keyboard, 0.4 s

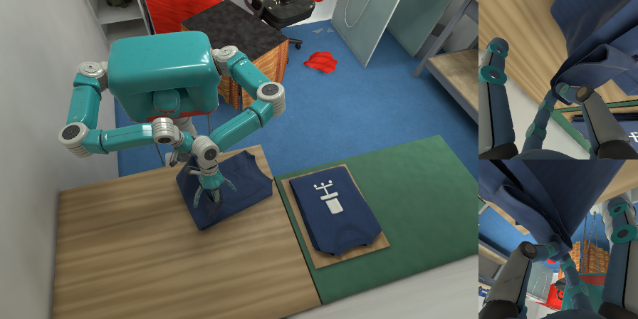R -181 913 581, 31 92 25, -47 -8 88, 0, tips 0 -7 122, 75 0 122, 0 5 126, -75 0 122. L -85 912 373, 9 92 -38, -42 38 82, 0, tips 0 5 123, 76 0 122, 0 -8 126, -75 0 122. Base. Camera 1132, 0 86 50, 100 0 0

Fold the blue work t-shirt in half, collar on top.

R> d32 f9 w16 L> d33 f9 w18
